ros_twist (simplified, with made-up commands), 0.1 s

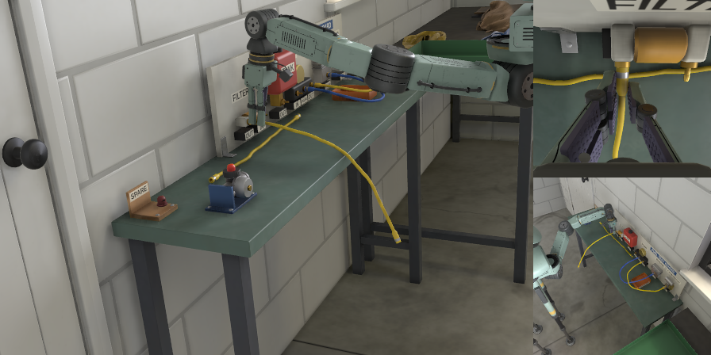R 830 199 884, 15 0 -99, 0 -100 0, 12. Base. Camera -22 1708 1361, 46 -82 -35, -88 -46 -9

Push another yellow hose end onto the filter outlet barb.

twist: {linear: {x: -0.018, y: 0.004, z: -0.001}, angular: {x: 0.00, y: -0.04, z: 0.02}}
gripper: {position: 0.000}
cmd_vel: {linear: {x: 0.004, y: 0.000}, angular: {z: 0.00}}
